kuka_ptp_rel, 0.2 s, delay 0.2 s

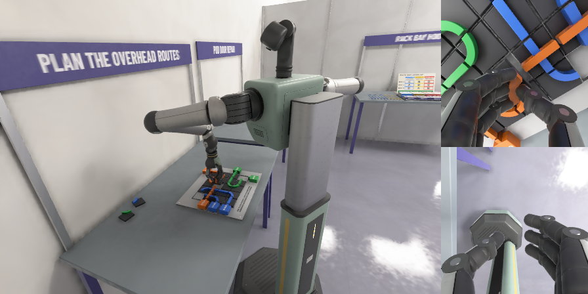R joints 102 99 -118 130 -82 -13 -110, 278 -457 963, -4 -4 -100, -62 -78 5, 26, tips 0 -23 145, 23 21 146, 0 21 146, -23 21 146. L joints 79 47 -112 127 -67 -22 64, 341 192 886, -1 -5 -100, 20 98 -5, 6, tips 0 10 144, 23 -6 146, 0 -14 146, -23 -7 146. Torso joints 837. Base. Camera -557 706 1550, 77 -48 -41, -55 -83 -6

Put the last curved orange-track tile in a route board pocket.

R: PTP_REL {A1 0.01, A2 0.03, A3 0.02, A4 0.07, A5 -0.04, A6 -0.01, A7 0.04}
R: GRIP(26.1)
L: PTP_REL {A1 -0.94, A2 0.35, A3 -0.32, A4 -0.80, A5 0.95, A6 -0.74, A7 -1.40}
L: GRIP(0.0)
